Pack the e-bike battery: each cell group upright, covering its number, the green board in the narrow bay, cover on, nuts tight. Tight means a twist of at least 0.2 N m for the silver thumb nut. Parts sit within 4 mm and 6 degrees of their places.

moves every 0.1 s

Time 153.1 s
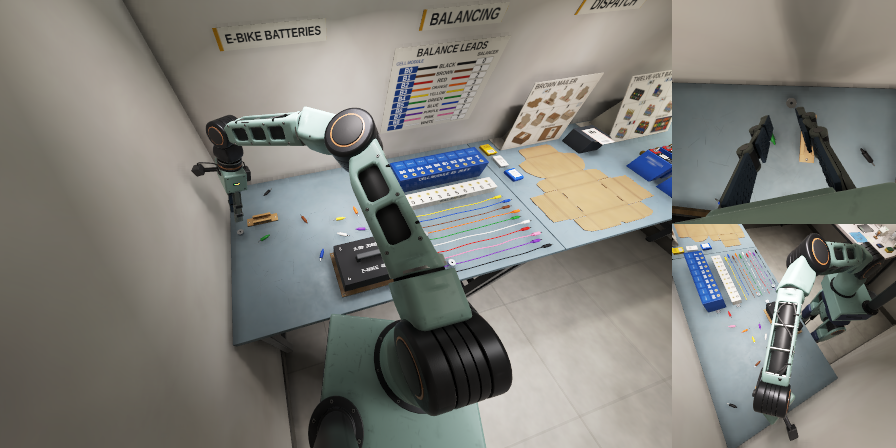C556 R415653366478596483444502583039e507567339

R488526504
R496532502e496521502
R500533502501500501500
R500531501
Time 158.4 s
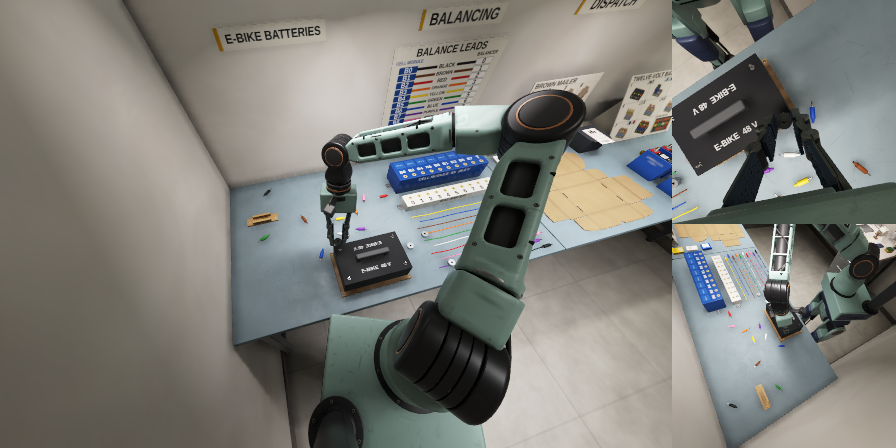C556 R503654339499596472400500500023e578553329

R505511499500499500500
R501507500
hold
R500500500
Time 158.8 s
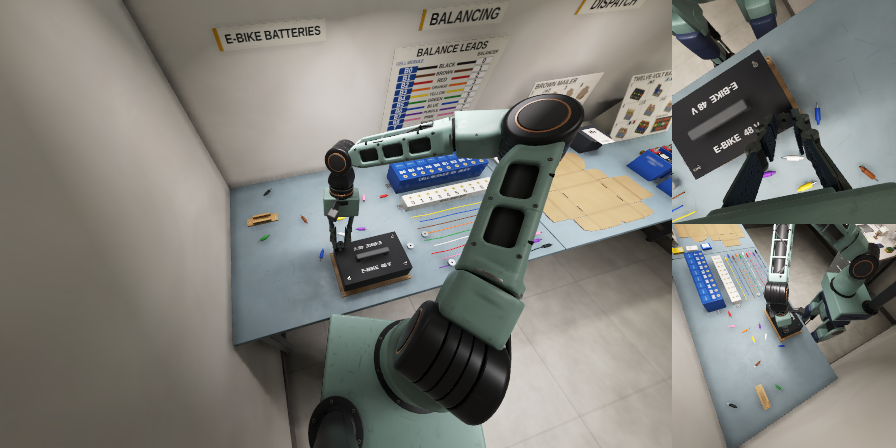C556 R504657338500596472400500499023e579555329

R500500500
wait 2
R500501500
R500503500
R499505500
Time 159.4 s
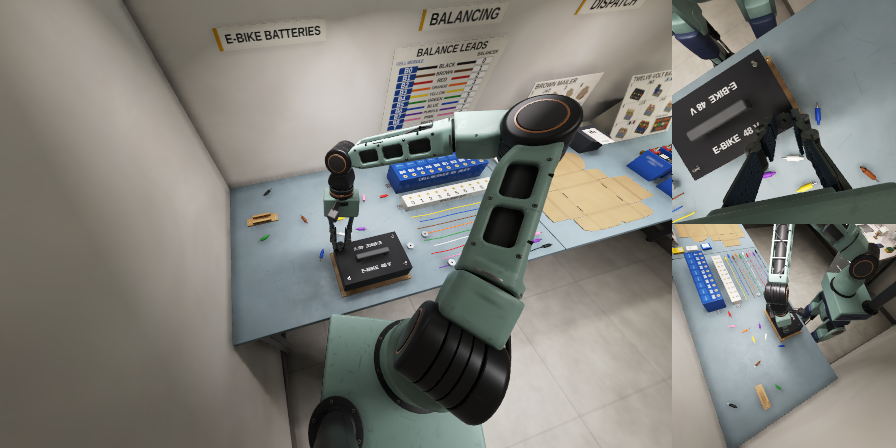C556 R504657338500596472400500500023e579555329

R499505500
R500504500
R501504501
R500504501
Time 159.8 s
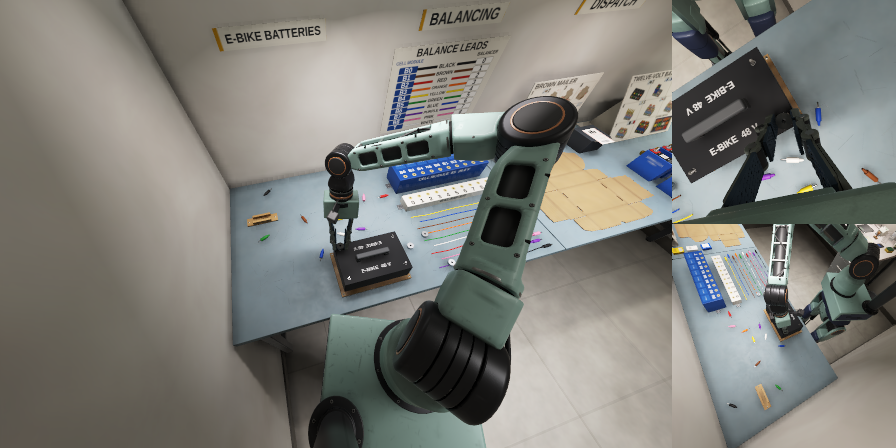C556 R504660339500596472400499500023e578556330

R500504500
R500503500
R500503500
R500500500
hold
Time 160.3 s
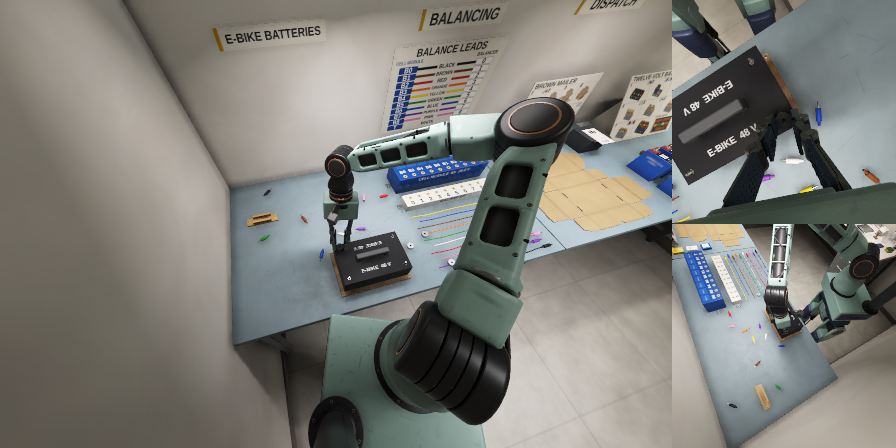C556 R504661339500596472400500500022e578557330

hold
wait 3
R501500500500500500516
hold
hold
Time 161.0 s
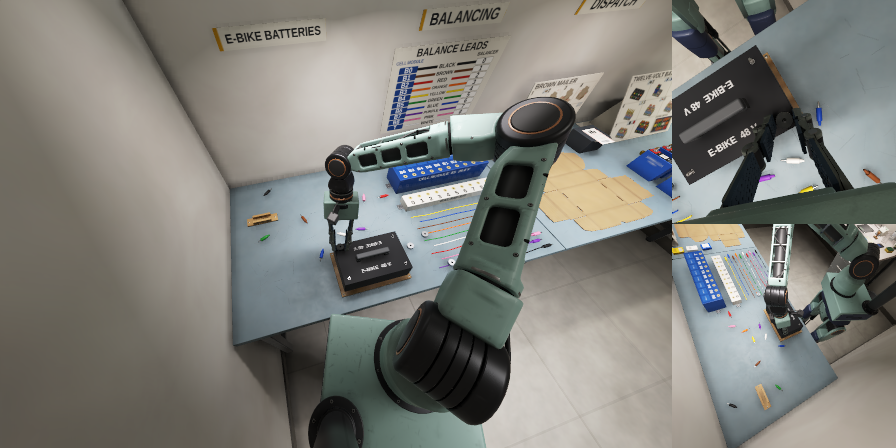C556 R504661339500596472400500500029e578556330

hold
hold
hold
R500500499505500500500
R500500498510500500500
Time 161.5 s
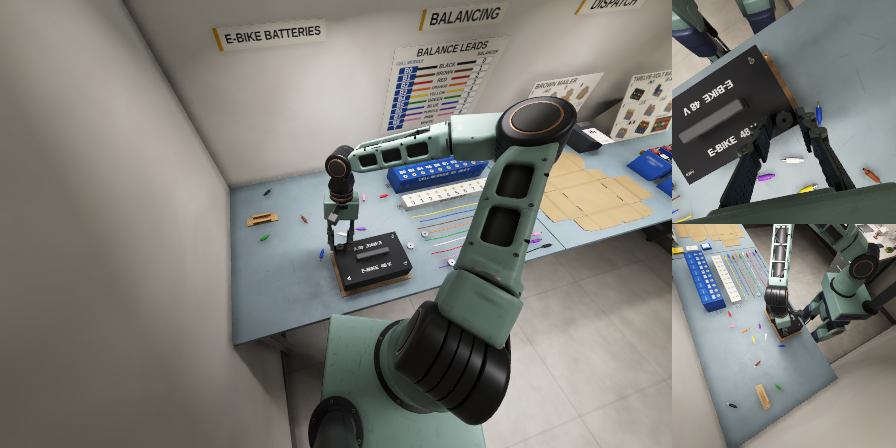C556 R504661338500596473400500500038e578555329

R500500497514500500500
R500500498515500500500
R500500498513500500500
R500500498510500500500
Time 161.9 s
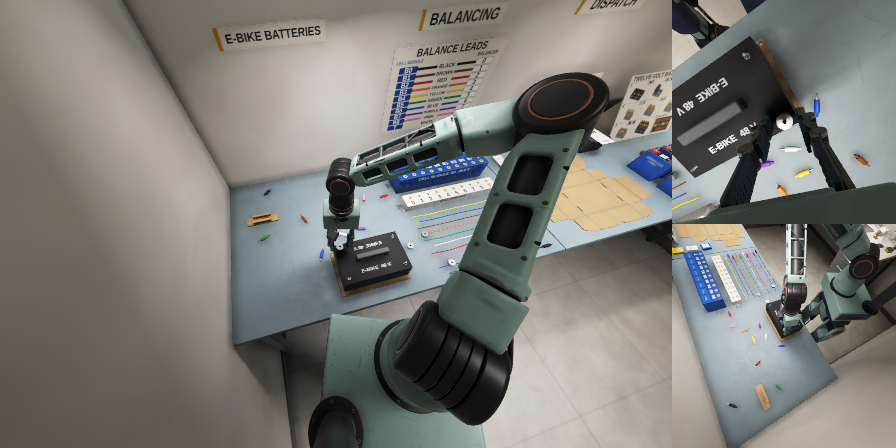C556 R504661337500600495400500500038e577546325

R500500499506500500500
hold
hold
R500500500499500500477
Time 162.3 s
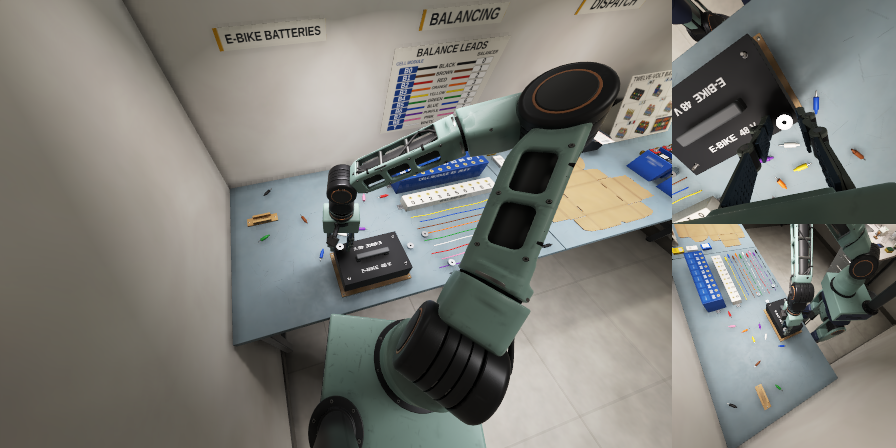C556 R504661337500600500400500500038e576543324

hold
hold
hold
hold
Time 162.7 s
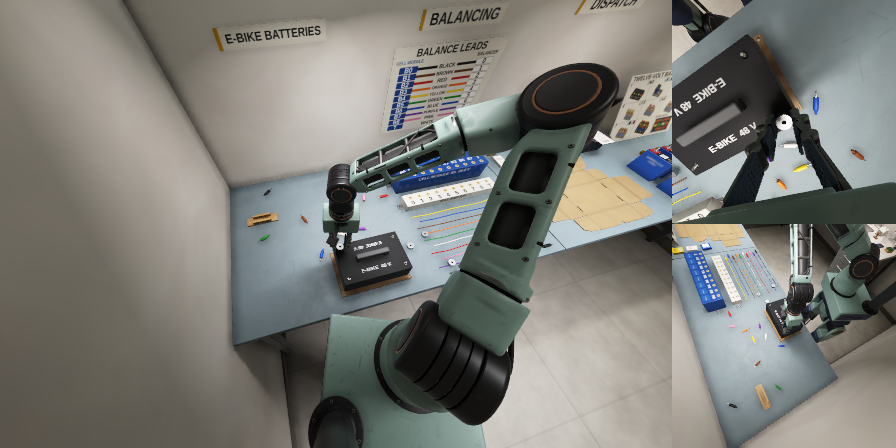C556 R504661337500600500400500500023e576543324

hold
R500500500500500500492
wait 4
R500500500500515500500e499499500
R500500500500532500500
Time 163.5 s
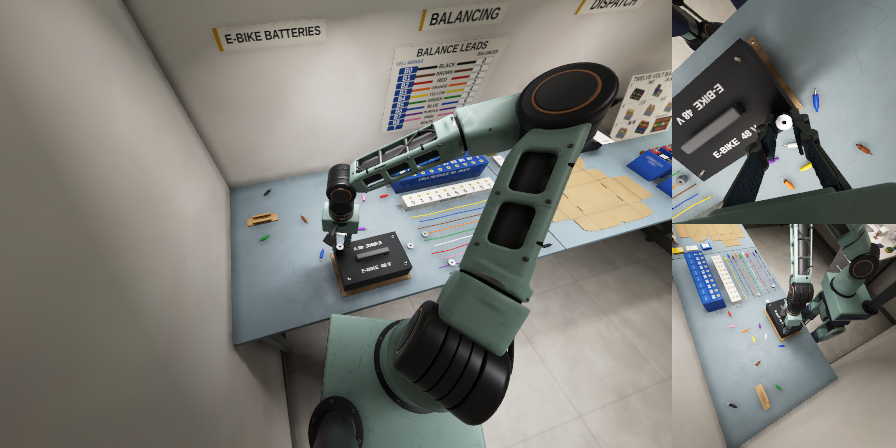C556 R504661337500600500400500508022e576543324

R500500500500544500500e493490498
R500500500500551500500
R500500500500555500500e490489497
R500500500500556500500
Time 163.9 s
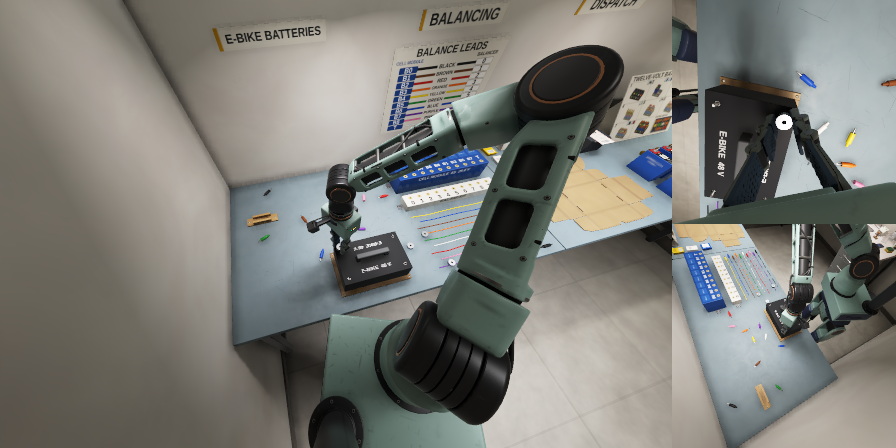C556 R504661337500600500440500580022e573538323

R500500500500556500500
R500500500500556500500e487486495
R501500500501557500500
R501500501501556500500e486486495
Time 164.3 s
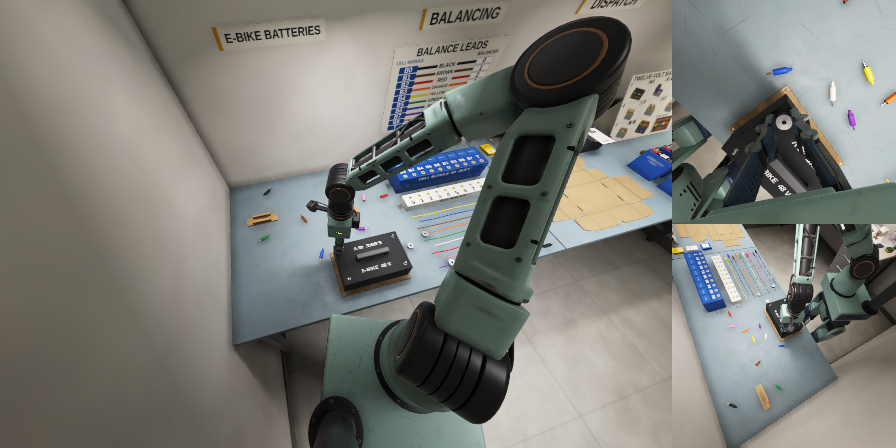C556 R504661337500600500520500598022e567532321

R501500501500556500500
R501500501500556500500
R501500501500556500500e482486493
R501500500500556500500
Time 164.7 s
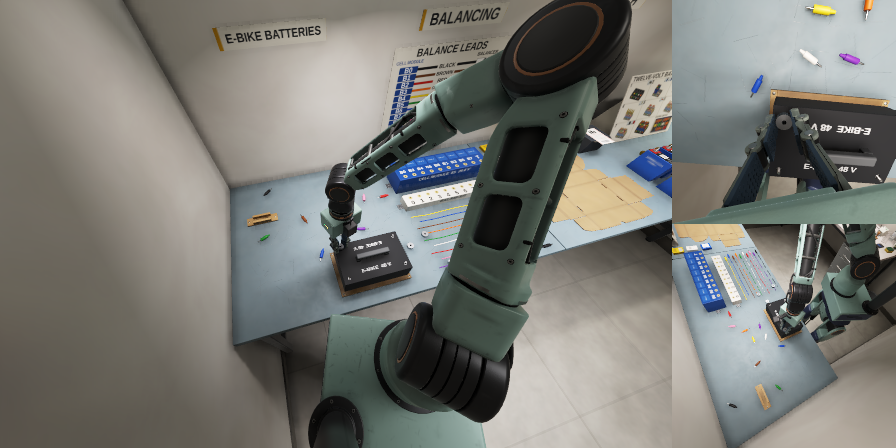C556 R504661337500600499581501559022e560526319

R501500500501555500500e482487494
R501500500500556500500
R501500500500555500500
R501500500500555500500
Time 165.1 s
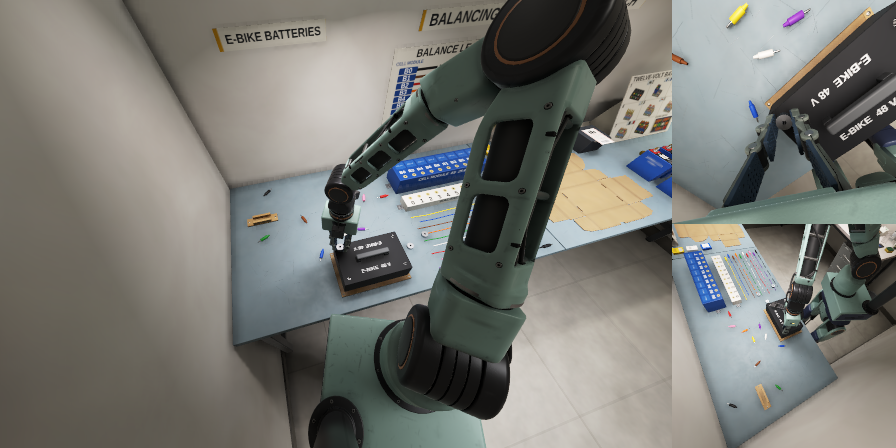C556 R504661337500600500595500469022e552521316

R501500500500556500500e480490492
R501500500500555500500
R501500500500556500500
R501500500500555500500e480493492
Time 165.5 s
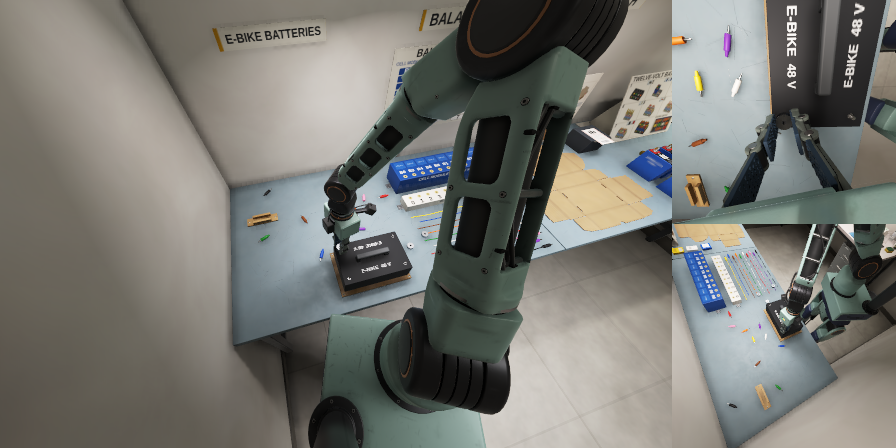C556 R504661337499600500541500409022e543516312

R501500500500555500500
R500501499500555500500
R500500499500547499500e473493490
R500500499500537499510e473494490
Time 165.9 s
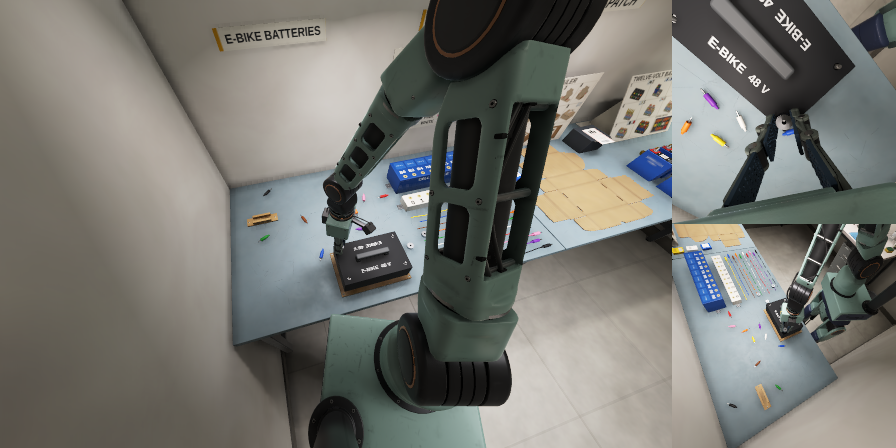C556 R504661337499600500474500404022e533513308

R500500500500521500500
R500500500500507500500
hold
hold
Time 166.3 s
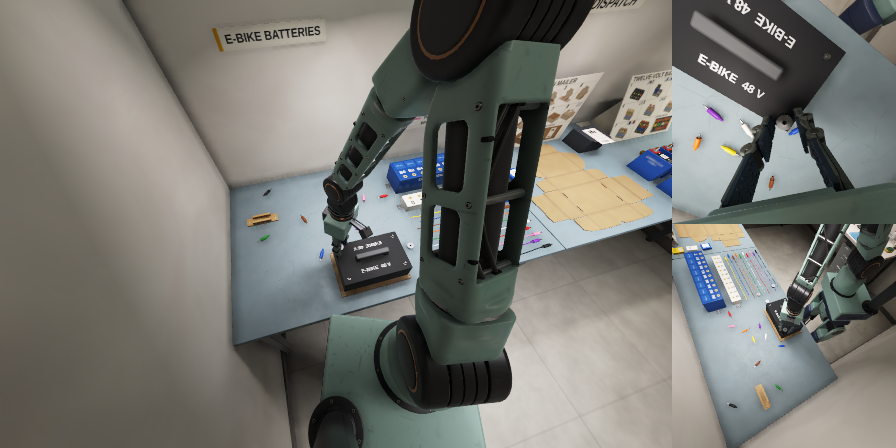C556 R504661337500600500455500410032e530513307

hold
hold
R500500500500485500500e496500499
R500500500500468500500
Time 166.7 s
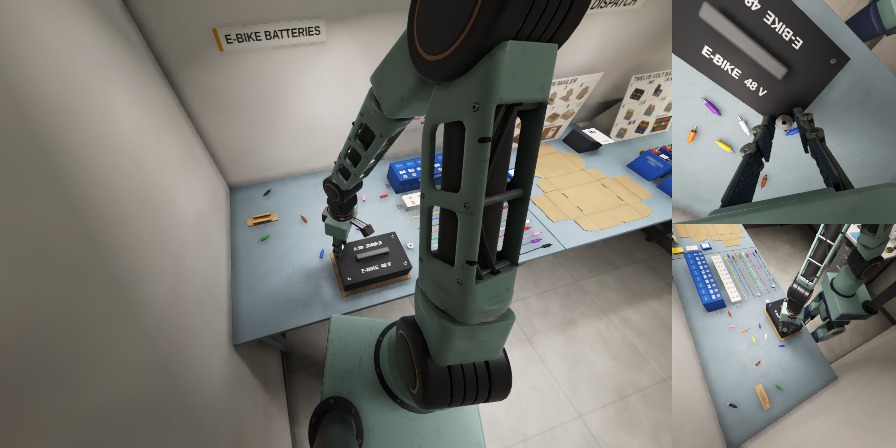C556 R504661337500600500470500405032e529512307

R500500500500456499500
R501501500500449499500
R500500501500445500500e520505507
R500500501500444500500
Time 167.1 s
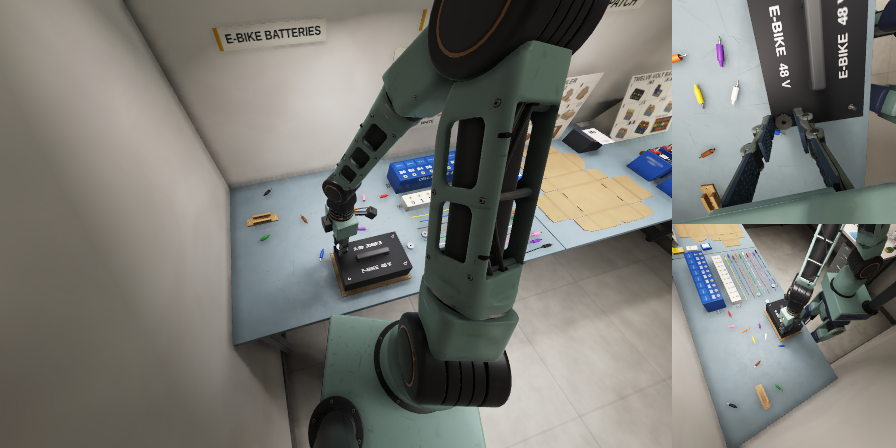C556 R504661337500600500536500407032e534514309

R501500501500445500500
R500500500500445500500
R499500500500445500500e522508509
R499500500500445500500
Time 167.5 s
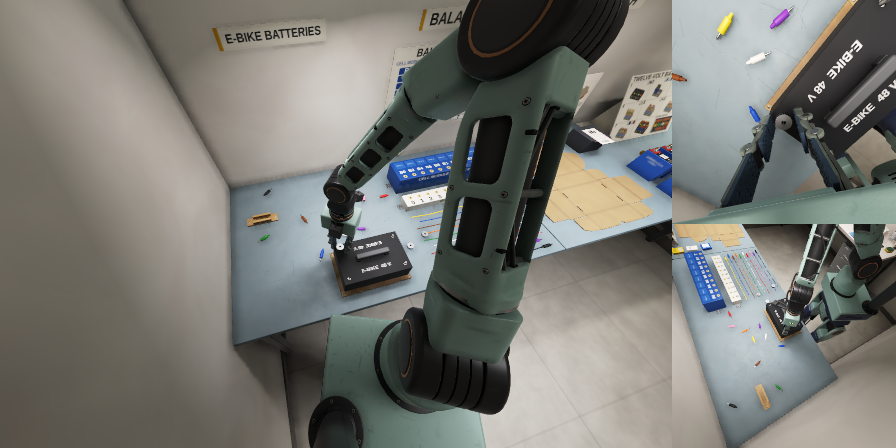C556 R504661337500600500597500475032e543516312

R500500501500445500500
R500501500500445499500
R500501500500445499500e521512509
R499500500499444500500
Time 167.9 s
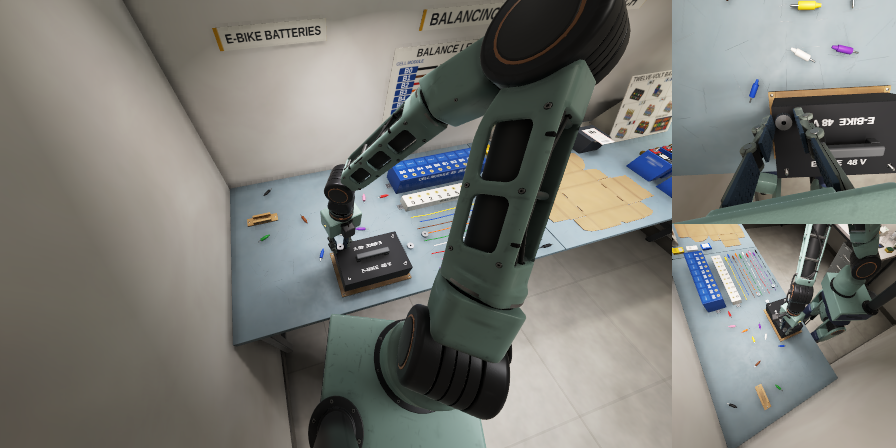C556 R504661337500600500583500555032e552521316

R500500500499445500500
R500500499500445500500e519513507
R499500499500445500500
R500500500500445500500e518514507
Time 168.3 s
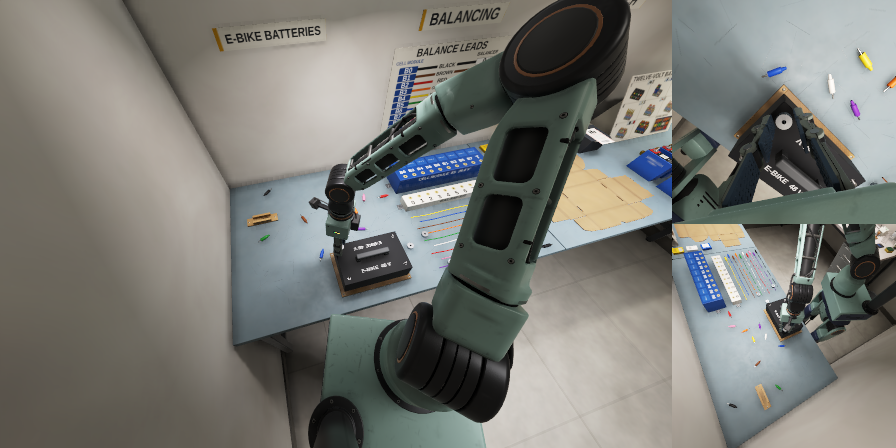C556 R504661337500600500515500599032e560526319

R500501500500445500500
R500501499500444500500e516515506
R500500499500444499500
R500500499500444499500e514515505
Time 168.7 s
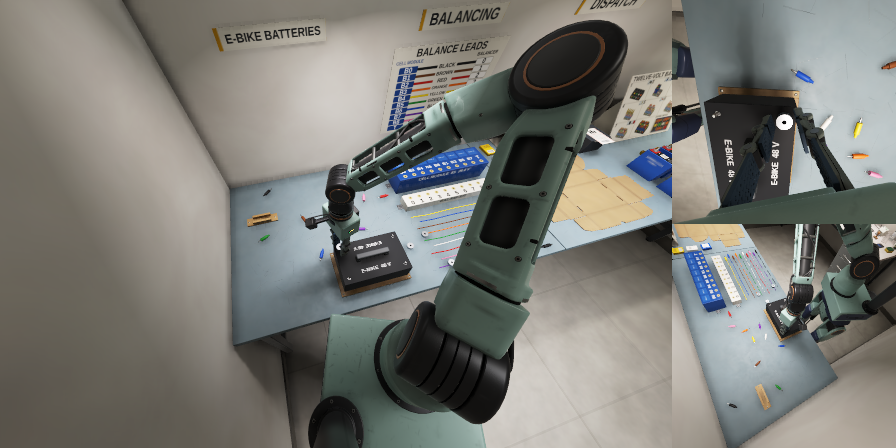C556 R504661337500600500436500577032e567533322

R500500500500445500500
R501500500500446500500
R501500500500452500500e511512504
R500500499500462500483
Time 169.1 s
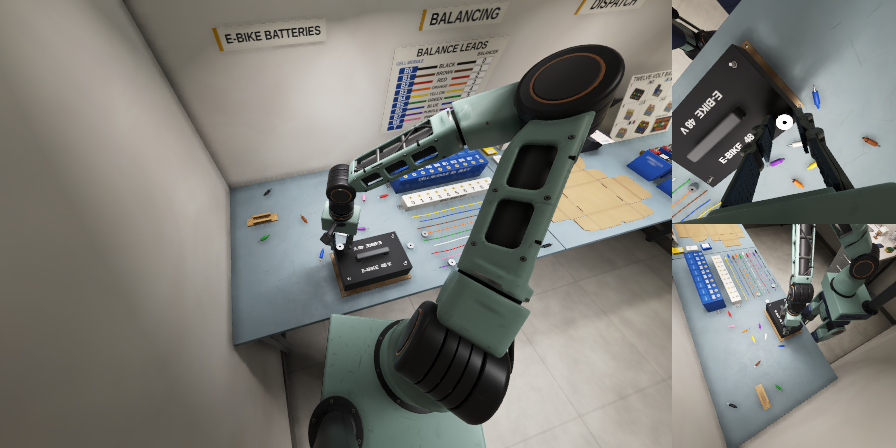C556 R504661337500600500401500512032e573538323

R500501500500479500500
R500500500500492500500
R500500500
hold
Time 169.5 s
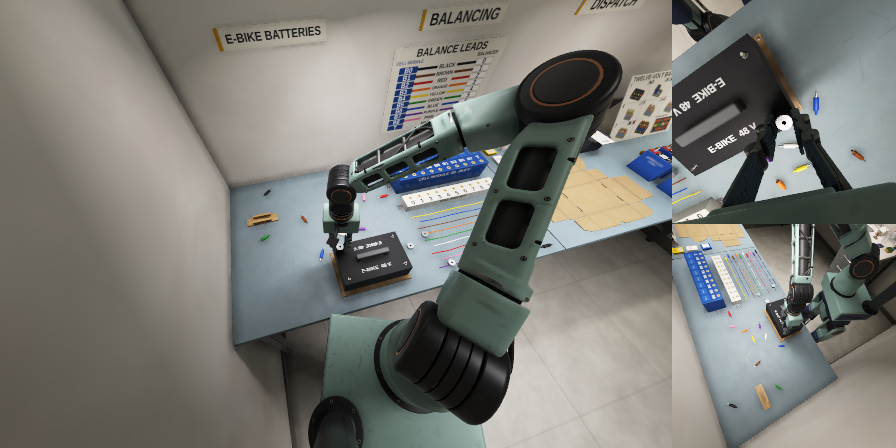C556 R504661337500600500400500499024e574540324

hold
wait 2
R500500500500516500500
R500500500500533500500e494493498
R500500500500545500500
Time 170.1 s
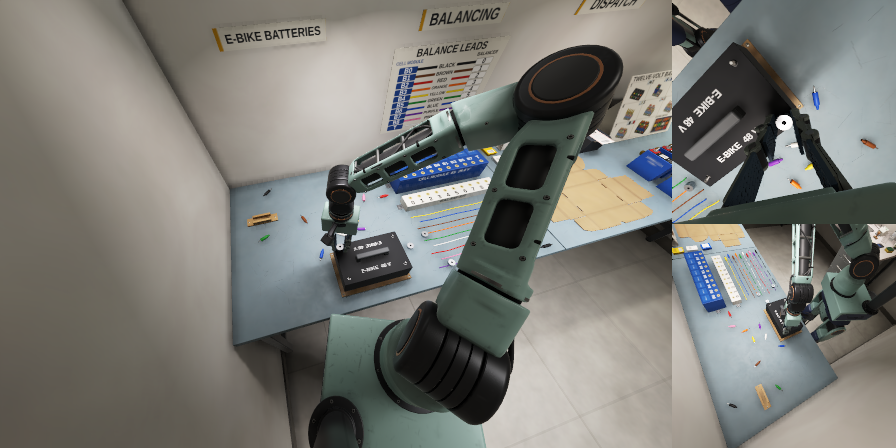C556 R504661337500600500403500524023e572538323

R500500500500553500500e489487496
R500500500500557500500
R500500500500558500500e486486495
R500500500500558500500
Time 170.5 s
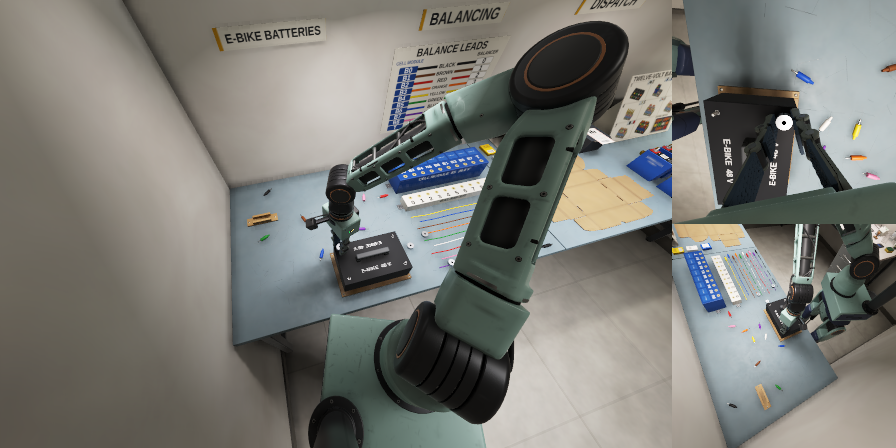C556 R504661337500600500442500581023e567532321

R500500500500558500500
R500500500500558500500e484486494
R501500500500558500500
R501500500500556500500
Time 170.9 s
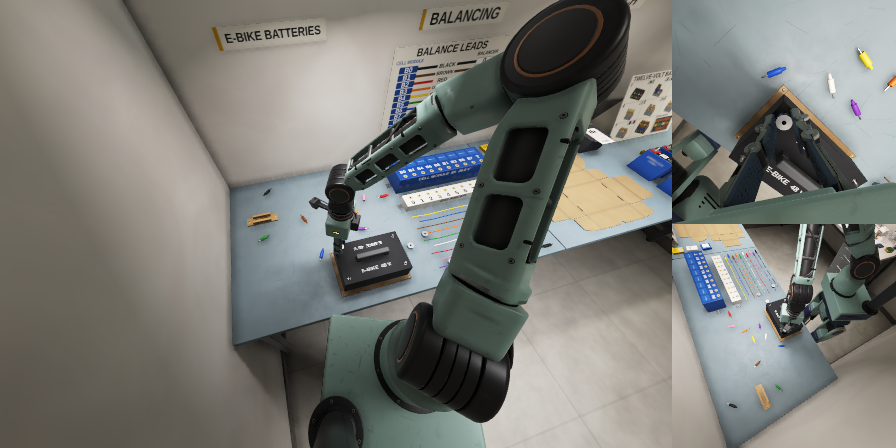C556 R504661337500600500536500593023e559526318

R501500500500556500500e481487494
R501500500500558500500
R501500500500558500500
R501500500500557500500e480489492
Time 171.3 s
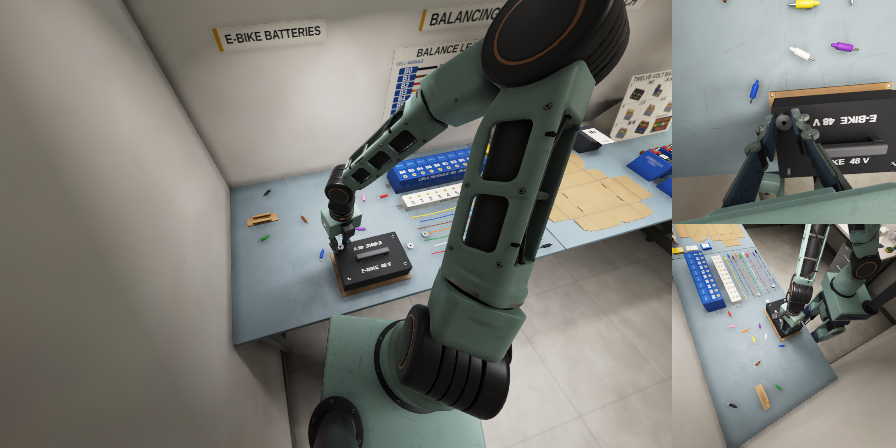C556 R504661337500600500594501534023e550520315

R501500500500558500500
R501500500500557500500
R501500500500557500500e480492492
R501500500500557500500
